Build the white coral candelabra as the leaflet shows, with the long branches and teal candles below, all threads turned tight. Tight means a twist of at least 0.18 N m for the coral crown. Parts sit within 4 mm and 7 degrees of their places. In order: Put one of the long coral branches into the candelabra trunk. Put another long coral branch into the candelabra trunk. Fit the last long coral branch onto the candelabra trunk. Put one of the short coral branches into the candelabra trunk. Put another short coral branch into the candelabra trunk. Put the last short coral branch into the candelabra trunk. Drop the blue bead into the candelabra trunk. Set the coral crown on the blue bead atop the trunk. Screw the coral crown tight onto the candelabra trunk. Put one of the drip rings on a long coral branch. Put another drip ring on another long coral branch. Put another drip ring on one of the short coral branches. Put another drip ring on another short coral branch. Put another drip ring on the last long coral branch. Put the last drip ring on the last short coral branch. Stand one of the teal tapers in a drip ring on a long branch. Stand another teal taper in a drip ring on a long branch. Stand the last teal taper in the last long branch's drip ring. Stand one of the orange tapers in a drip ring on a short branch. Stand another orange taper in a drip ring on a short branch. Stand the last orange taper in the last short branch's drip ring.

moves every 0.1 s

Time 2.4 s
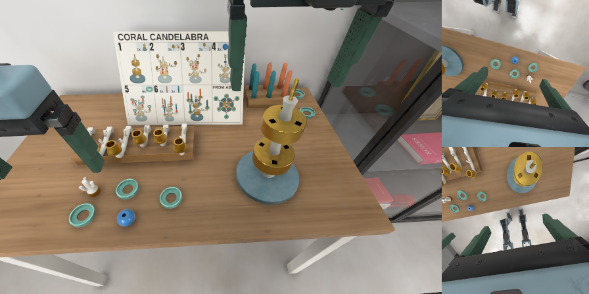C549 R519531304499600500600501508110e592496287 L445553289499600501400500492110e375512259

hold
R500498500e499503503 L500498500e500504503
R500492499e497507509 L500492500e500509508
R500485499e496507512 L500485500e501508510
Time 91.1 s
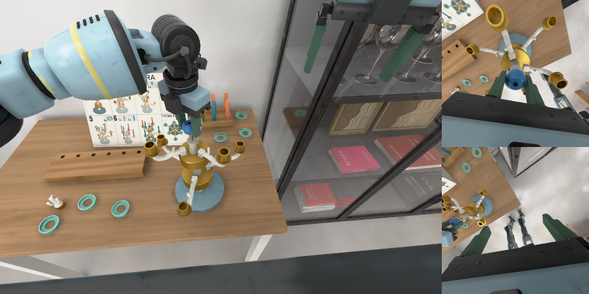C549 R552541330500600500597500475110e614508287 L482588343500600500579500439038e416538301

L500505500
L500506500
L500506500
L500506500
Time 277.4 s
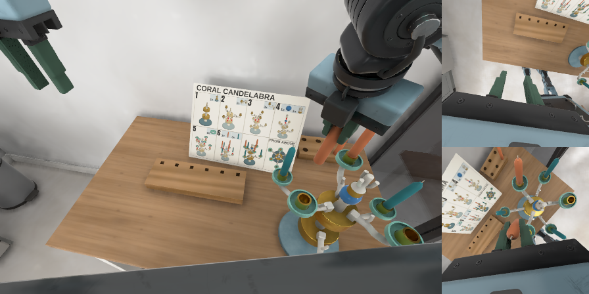C549 R548561309524595521564501423017e613511289 L435542321499600500597501476037e380510272

R478511455502502497500e474482510
R484516467501501498500
R490518482
R496517493
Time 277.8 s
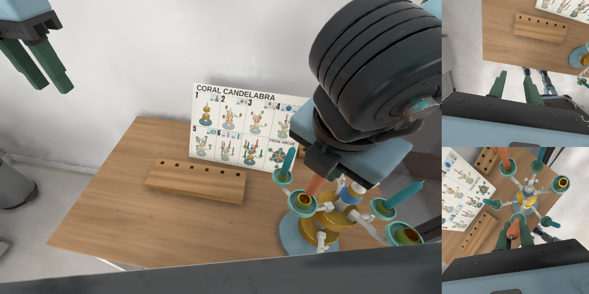C549 R543567297528594522563500422017e604507294 L435542321499600500597501476037e380510272

R499510499
R500503500500500500500
hold
hold
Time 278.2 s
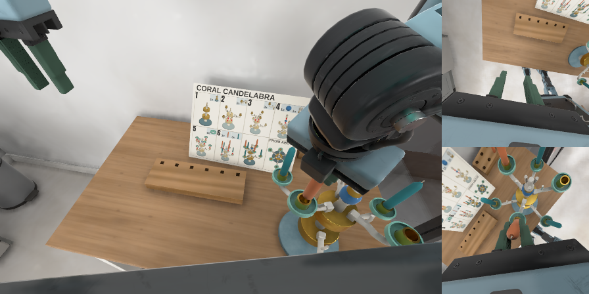C549 R543569297527594522563500422017e604508295 L435542321499600500597501476037e380510272

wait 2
R499501500
R498503500
R498505500501500499500
R499506500
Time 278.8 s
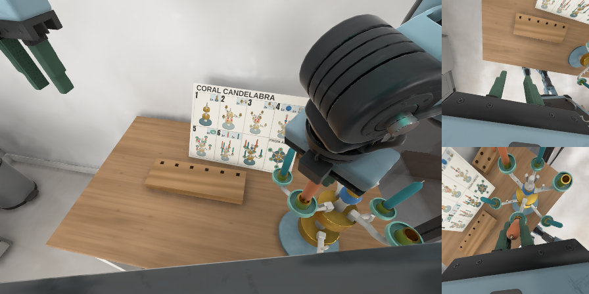C549 R542570297528593522563500422017e602508296 L435542321499600500597501476037e380510272

R499506500
R499504500
R500503500
R500503500
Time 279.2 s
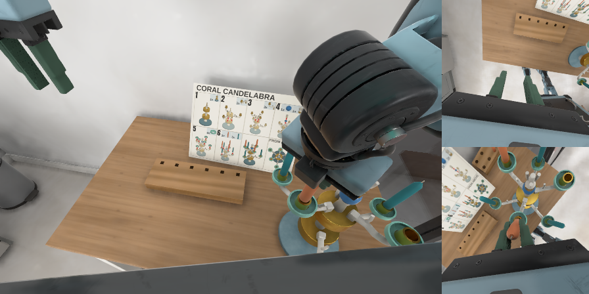C549 R542572297528593523563500422017e602509296 L435542321499600500597501476037e380510272

R500504500
R500504500
R500504500
R500504500
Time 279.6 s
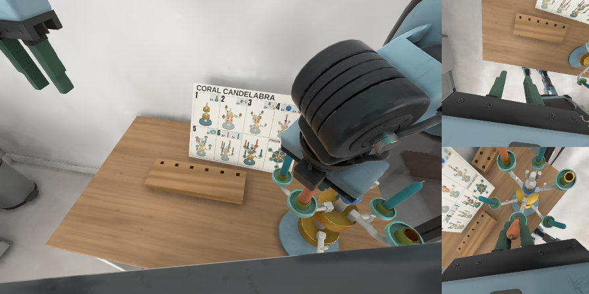C549 R542574297529593523563500422017e601510297 L435542321499600500597501476037e380510272

R500505500
R500506500
R500506500
R500506500
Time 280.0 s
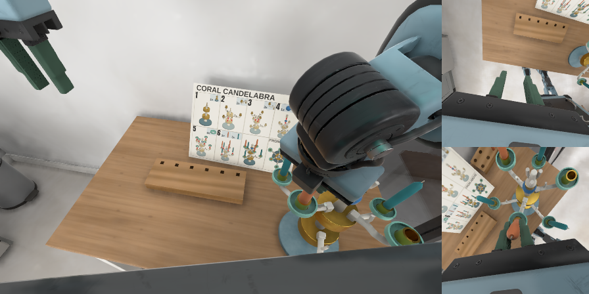C549 R542576297529593523563500422017e601511298 L435542321499600500597501476037e380510272

R500505500
R500505500
R500505500
hold
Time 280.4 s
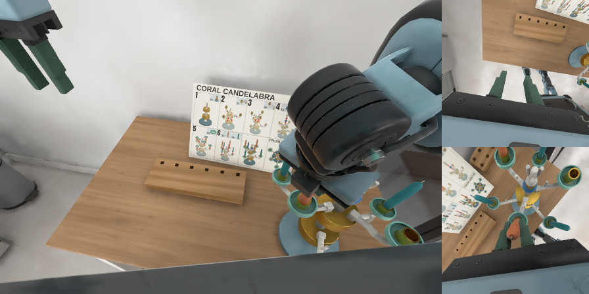C549 R542579297528593523563500422017e601512298 L435542321499600500597501476037e380510272

hold
R500500500500500500520
hold
hold
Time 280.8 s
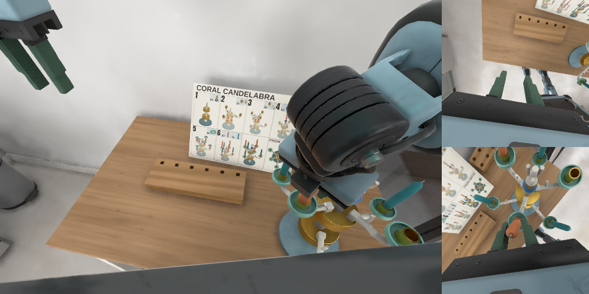C549 R542579297528593523563500422035e601513299 L435542321499600500597501476037e380510272

hold
hold
R500494500e499495497
R500485500e500490494
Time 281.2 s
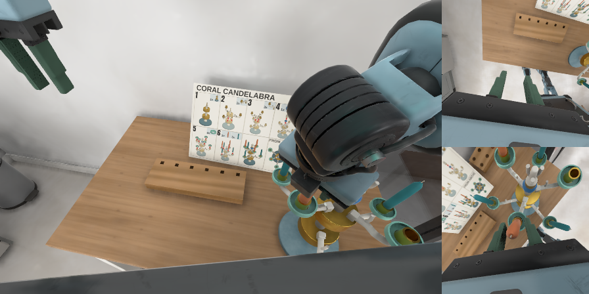C549 R542578297529593523563500422037e601512298 L435542321499600500597501476037e380511272

R499475500e502485491
R500468499499500500500e504484489
R504458502498500501500e513483484
R509452506497500504500e522490480 L500501500
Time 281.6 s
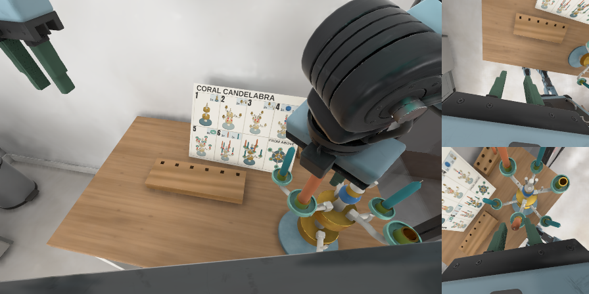C549 R543565298528594522563499422037e604506294 L435543322500600500597501476037e380511272

R520470513493501509500e537510479
R533504521489501513500e552534475
R537526523487500514500
R532524520490500513500
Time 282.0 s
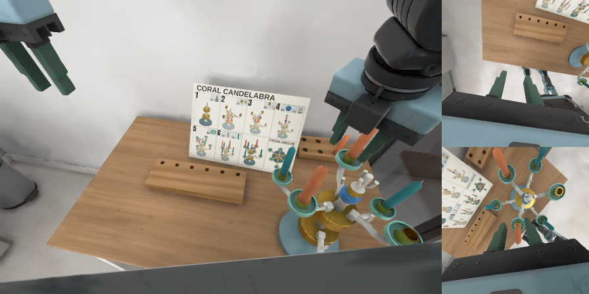C549 R554561305511599508563499422037e623516283 L435543321499600500597501476037e380511272

R522518514493500510500
R514513509495500506500
R508507505497500503500
hold
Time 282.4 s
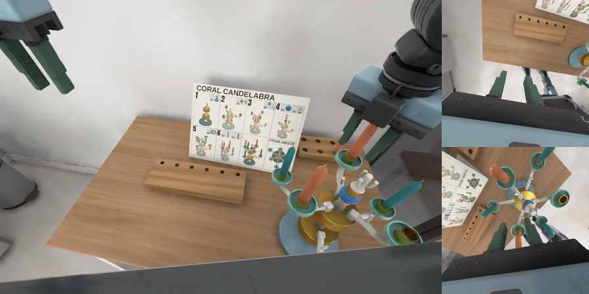C549 R561567310500600500563500422037e630525277 L435542321499600500597501476037e380511272

hold
hold
hold
B505501500
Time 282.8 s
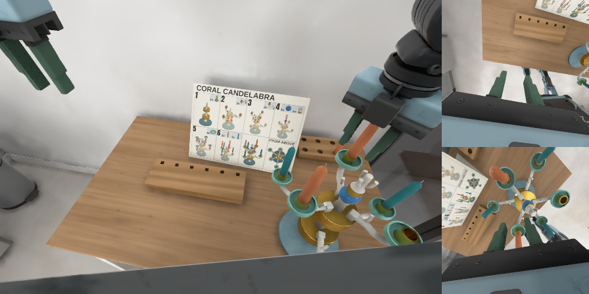C549 R561567310500600500563500422037e630525277 L435542321499600500597501476037e380511272

B517504500
B533507499
R498502506 B545510499
B551511499
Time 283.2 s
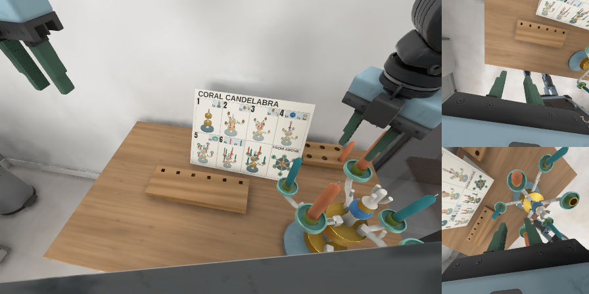C549 R561567310500600500563500422037e630525278 L435542321499600501597501476037e380511273

B548511499
B538508499
B523505499
hold
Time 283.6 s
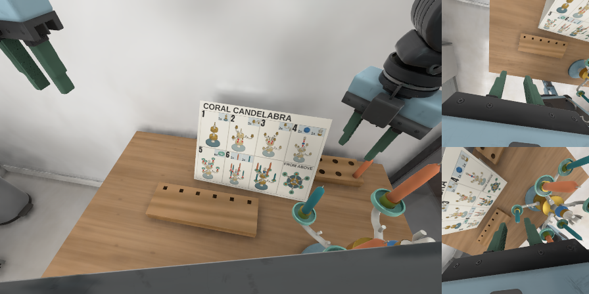C549 R562567309501600499563499422037e631525276 L435543321500600500597500476037e380510271

hold
hold
hold
hold
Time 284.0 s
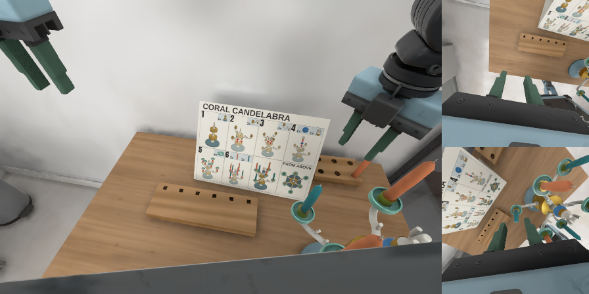C549 R561567310500600500563500422037e630525278 L435542321499600500597501476037e380511273

hold
hold
hold
R508506504
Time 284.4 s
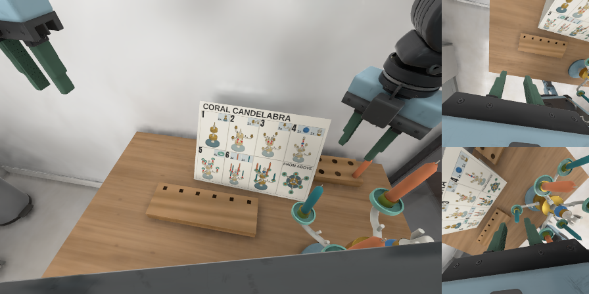C549 R561567310500600500563500422037e630525277 L435542321499600500597501476037e380511272

R516513511
R526521519
R534527524
R541532527
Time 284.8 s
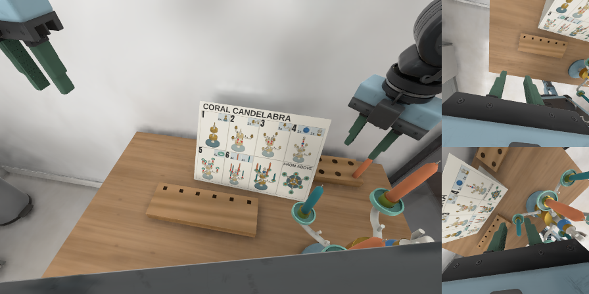C549 R572576317500600500563500422037e634531273 L435543321499600500597501476037e380511272

R544534529
R544534530
R544534530e504510494
R544535530e502507497
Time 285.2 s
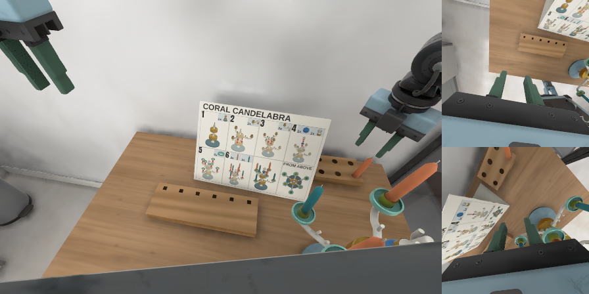C549 R590590329500600500563500422037e638537268 L435542321499600500597501476037e380511272

R544535531
R544534531
R544534531500499500500
R543534530
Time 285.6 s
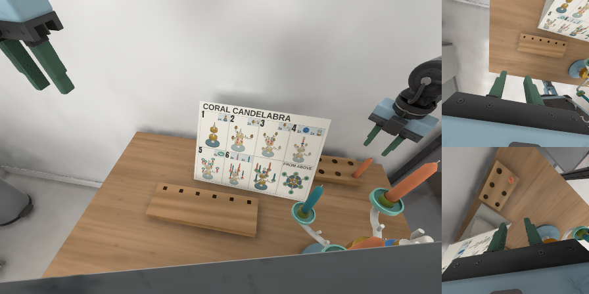C549 R610605343500600499563499422037e636541271 L435542321499600500597501476037e380511272

R540533529
R532529524
R523525518501500500500
R512520510
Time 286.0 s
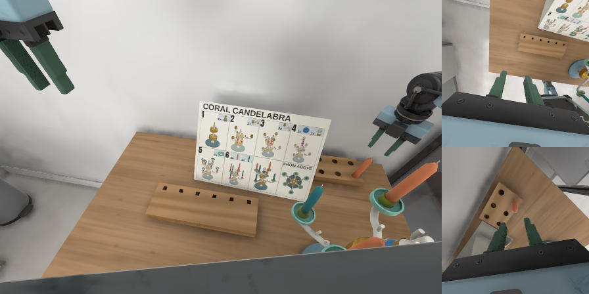C549 R624618352500600499563500423037e632545278 L435542321499600500597501476037e380511272

R504516504
R500509502
hold
hold
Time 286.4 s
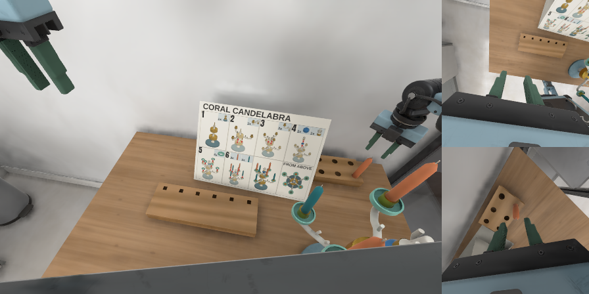C549 R625622354500600500563500423037e631547279 L435542321499600500597501476037e380511272

hold
hold
R501509500
R502519501
R502531501e494509507
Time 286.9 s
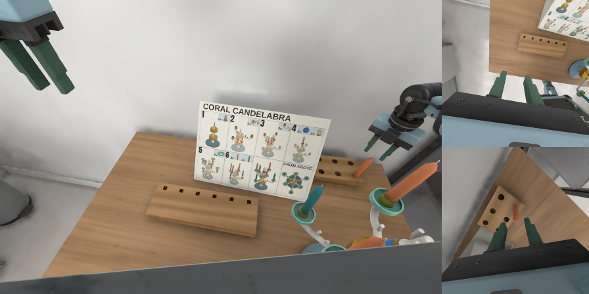C549 R626626354500600500563500422037e631549280 L435543321499600500597501476037e380511272

R500538501e492512509
R500538500
R500532500
R500524500
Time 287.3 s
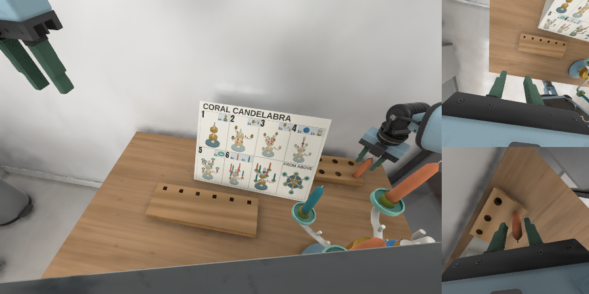C549 R626641354500600500563500422037e627554283 L435542321499600500597501476037e380510272

R500516500
R500507500
hold
R500500500
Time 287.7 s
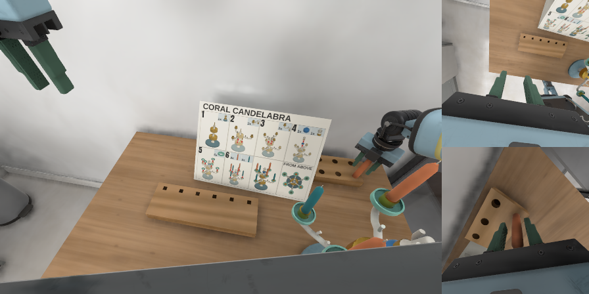C549 R626646354500600500563500422037e626557284 L435542321499600500597501476037e380511272

hold
R500500500500500500475
hold
hold
hold
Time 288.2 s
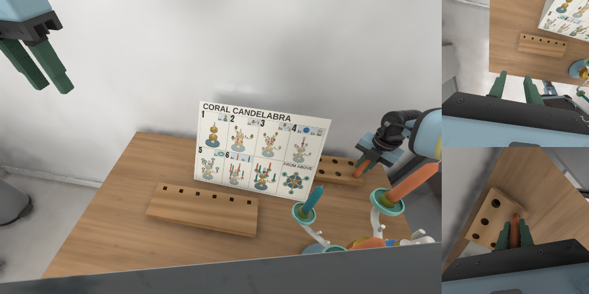C549 R626646354500600500563500422017e626557284 L435542321499600500597501476037e380511272

hold
R500500500
R500499500
R500491500
R500482500
R500474500
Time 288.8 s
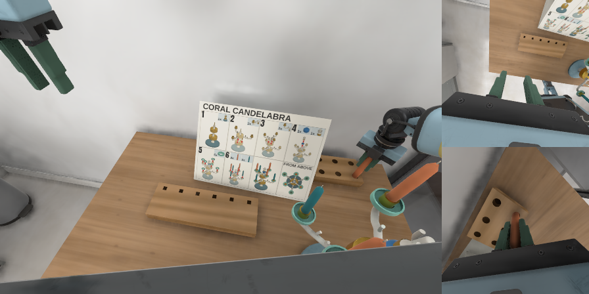C549 R626642354500600500563500422017e627555283 L435542321499600500597501476037e380511272

R498469499
R490460498
R481452496
R470448494500500500500
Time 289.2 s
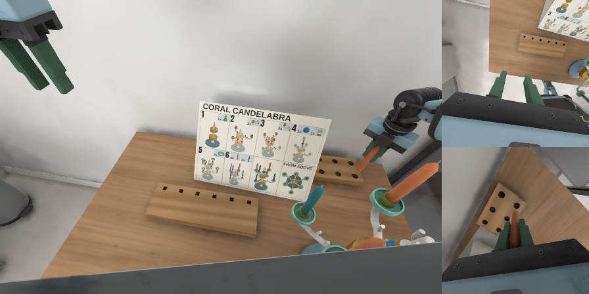C549 R622625353500600500563500422017e631548279 L435542321499600500597501476037e380511272

R463450492e505479493
R460451491e502480497
R460451491e500482499
R460452491e498484502
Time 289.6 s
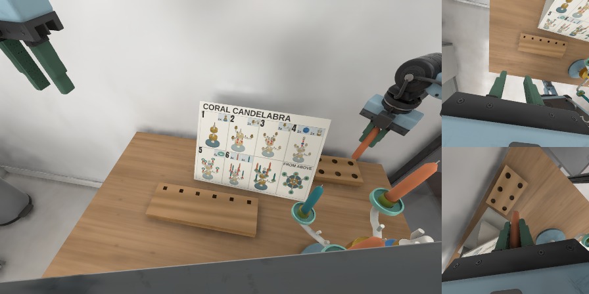C549 R605604349500600501563500423017e633540277 L435543321499600500597501476037e380511272

R459450492
R459451491500500500500
R459451492
R460452492
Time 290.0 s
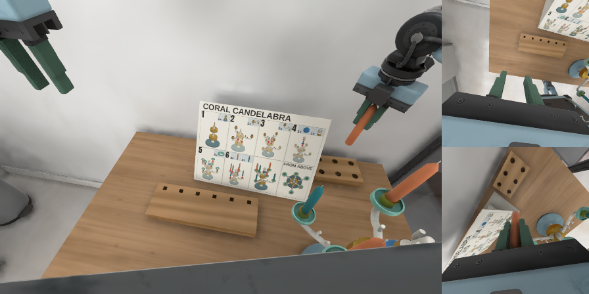C549 R588582345500600501563501422017e630532280 L435542321499600500597501476037e380510272

R462454492
R469461493e487481510
R476470495e488482508
R483479497
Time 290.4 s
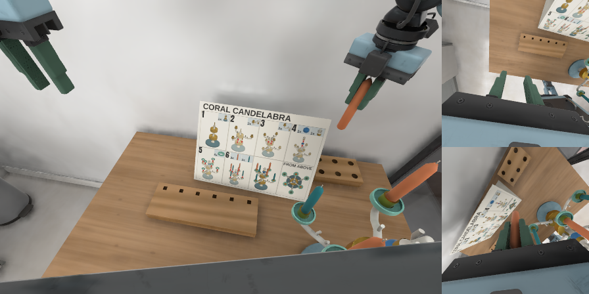C549 R574566343500600501563500423017e624525285 L435542321499600500597501476037e380511272

R489487498
R494494499
hold
hold
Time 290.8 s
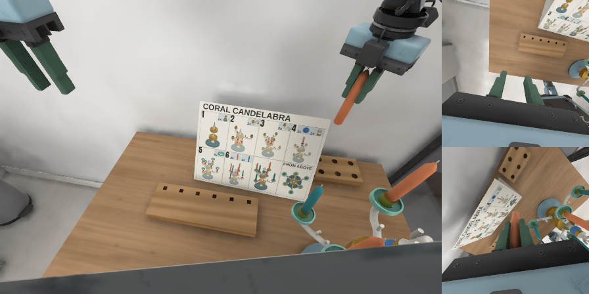C549 R571562342500600500563500423017e623523286 L435543321499600500597501476037e380511272

hold
B498499497
B492495487
B483489472
R503499497 B474484457
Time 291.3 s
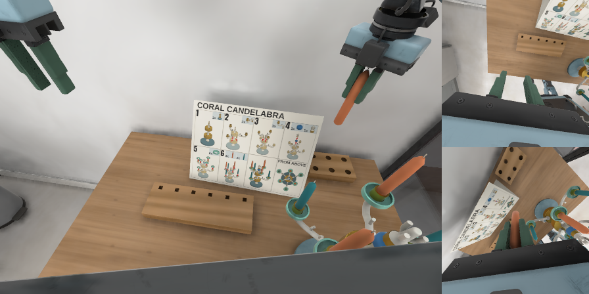C549 R571562342501600500563500423017e624523285 L435543321500600500597500476037e381511271

B466479445
B460476435
B456475429
B455474426
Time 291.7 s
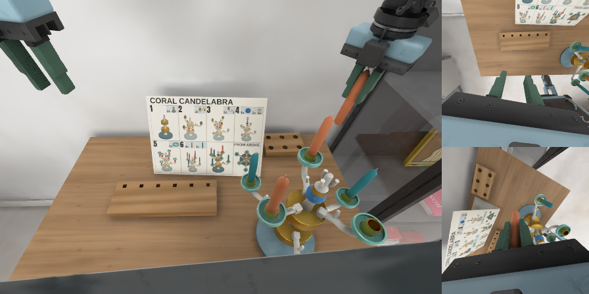C549 R571562342500600500563500423017e622523286 L435543321499600500597501476037e380511272

B455474427
B457476431
B461478436
B467481446
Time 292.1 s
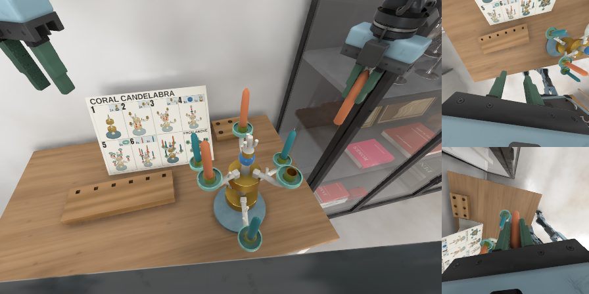C549 R571562342500600501563501423017e622523286 L435542321499600500597501476037e379511272

B475485458
B484490472
B493495487
hold
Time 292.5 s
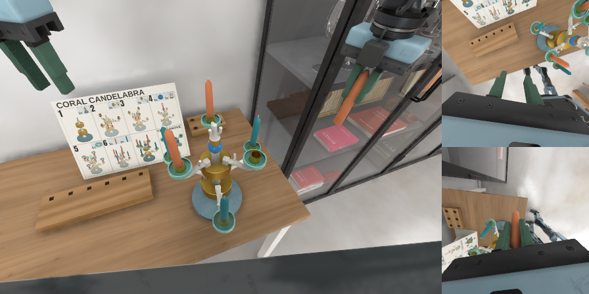C549 R571562342500600501563501423017e622523287 L435542322499600500597501476037e379511273

hold
hold
hold
hold
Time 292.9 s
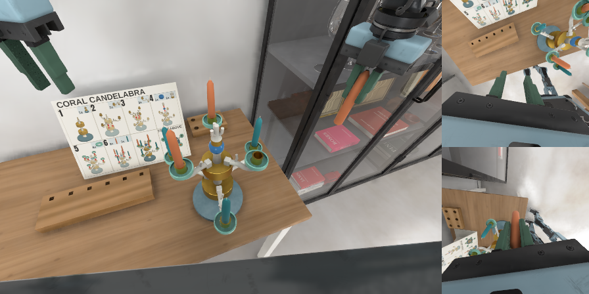C549 R571562342500600500563500423017e623523286 L435543321499600500597501476037e380511272

hold
hold
R489500497
R478501492
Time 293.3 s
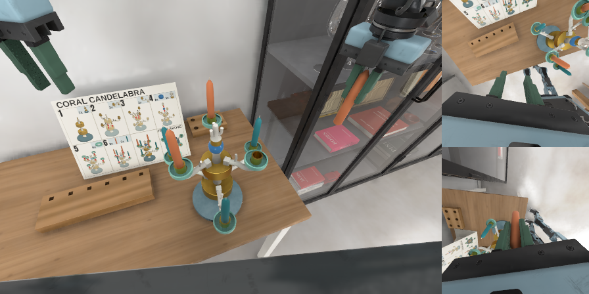C549 R570562341500600500563500422017e622523286 L435543321499600500597501476037e380511272

R463501488
R452502485
R443502482e474490519
R440502480e469488520
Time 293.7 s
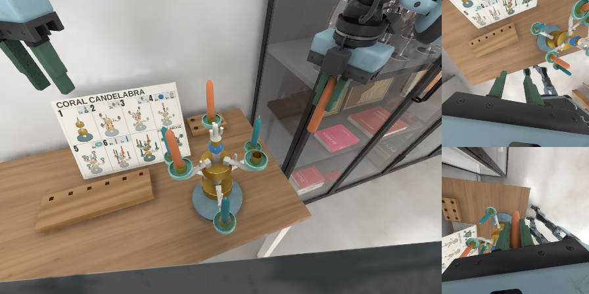C549 R550563335500600500563500423017e614520293 L435543321499600500597501476037e380511272

R440502480e465490521
R443503481e463491520
R453508485
R466512489
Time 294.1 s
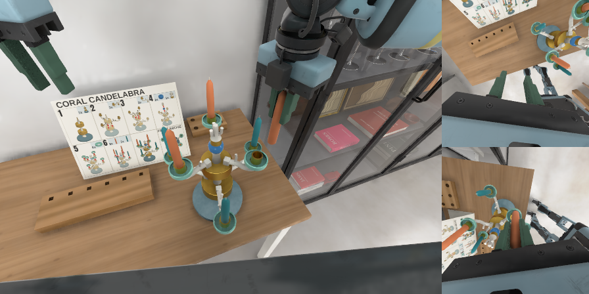C549 R527565327501600500563500423017e599516301 L435543321499600500597501476037e380511272

R482514494
R493514497
R499509499
hold
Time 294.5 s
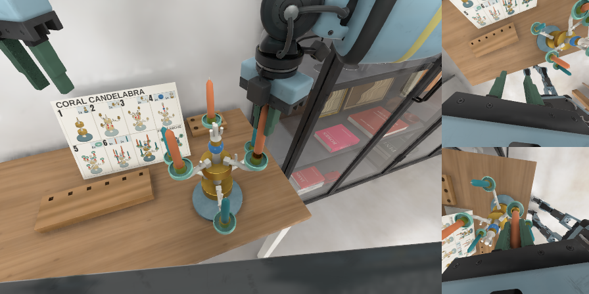C549 R522570325500600500563500423017e596518303 L435542321499600500597501476037e380511272

hold
hold
hold
hold
R501502501500500501500
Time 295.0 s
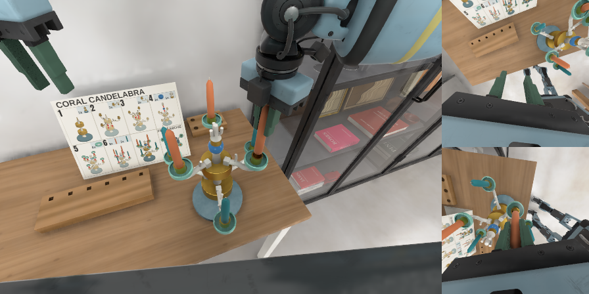C549 R522570325500600500563500423017e596518303 L435542321499600500597501476037e380511272

R501505501500500502500
R501506500501500502500
R501505500501500502500
R501504500
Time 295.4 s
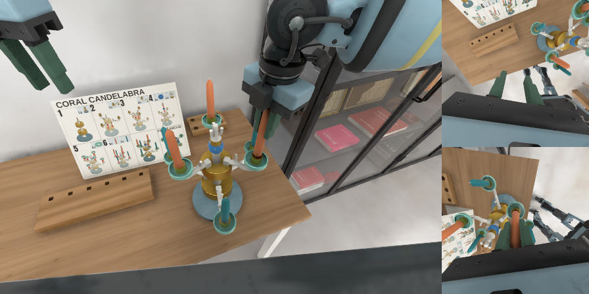C549 R522573325497600501563503423017e598520303 L435542321499600500597501476037e380511272

R500503500
R500503500
R500504500
R500504500
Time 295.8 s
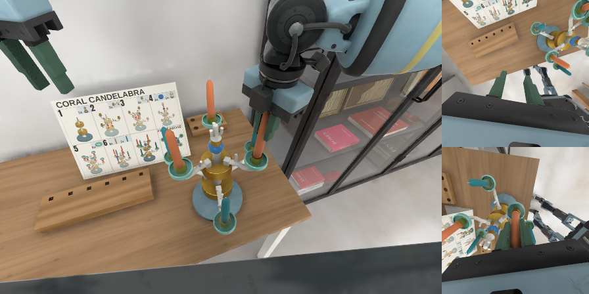C549 R522574325497600501563503423017e598521303 L435542321499600500597501476037e380511272

R500504500
R500505500
R500505500
R499505501
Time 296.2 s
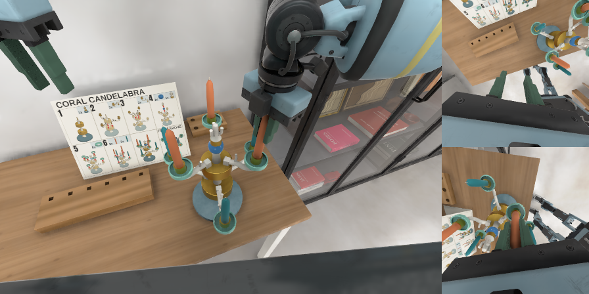C549 R522576325497600501563503423017e598522303 L435542321499600500597501476037e380511272

R499505501
R499506500
R499506500
R500506500
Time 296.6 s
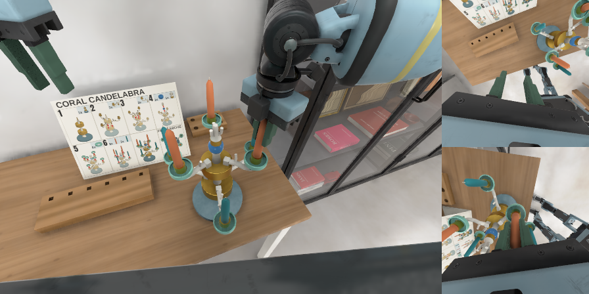C549 R522579326497600501563502423017e598523304 L435542321499600500597501476037e380511272

R500504500
R500502500
hold
hold
R499501500500500500520
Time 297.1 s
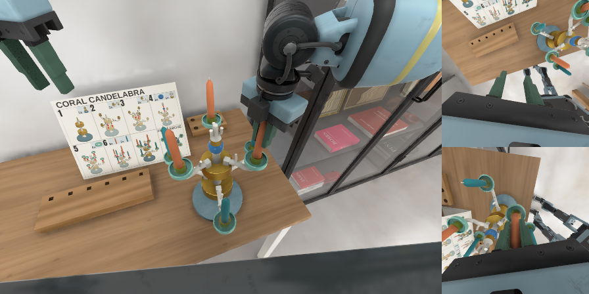C549 R522579326497600501563502423018e598524304 L435542321499600500597501476037e380511272

hold
hold
hold
R501496500
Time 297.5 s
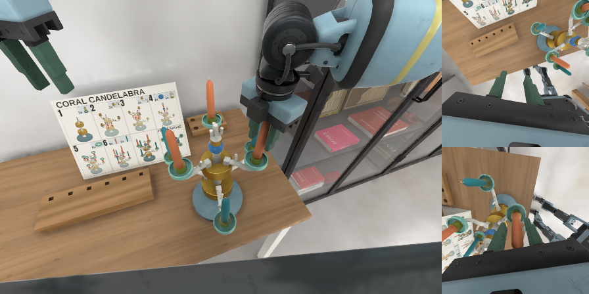C549 R522580326497600501563502423037e598524304 L435542321499600500597501476037e380511272

R500489500
R500480501e499488497
R500473500e498485496
R500465500e498483495
